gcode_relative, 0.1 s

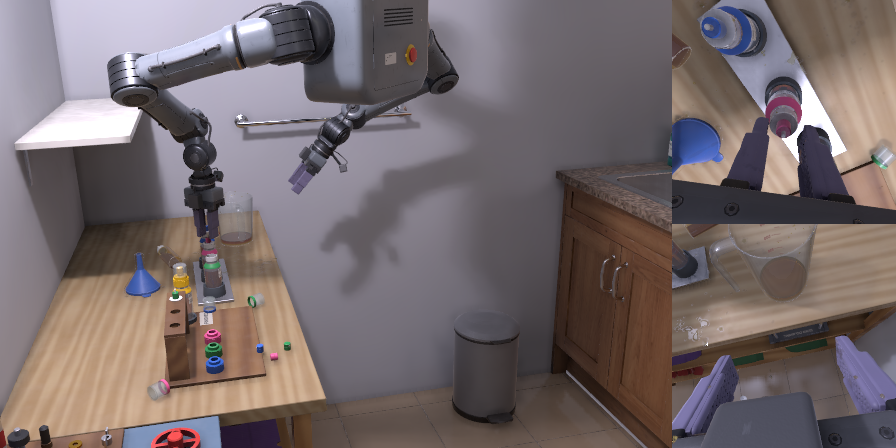R 404 -240 173, 48 43 -77, 67 -74 0, 94. L 393 166 142, 0 0 -100, -100 -9 0, 30. Base. Camera -843 1400 717, 53 -79 -31, -84 -55 -3

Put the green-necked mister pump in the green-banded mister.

T2 G91 G1 X-6.2 Y9.8 Z11.8 A0.0 B0.0 C4.3 S29.8
